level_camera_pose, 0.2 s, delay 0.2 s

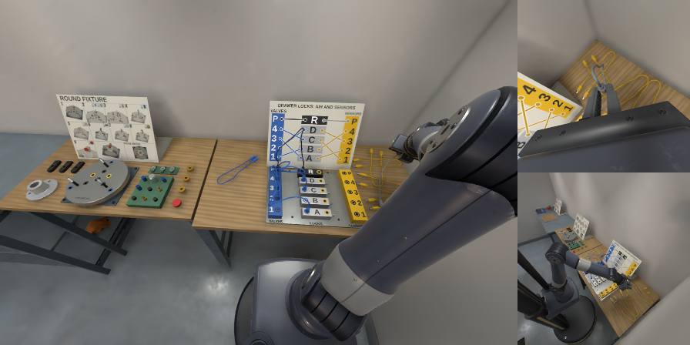R 527 458 460, 43 74 52, 78 -2 -62, 13. Base. Camera 663, 0 78 63, 100 0 0
R632614365543574552578498438013 B500500500

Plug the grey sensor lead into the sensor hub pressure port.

R612621369524577560594498465000
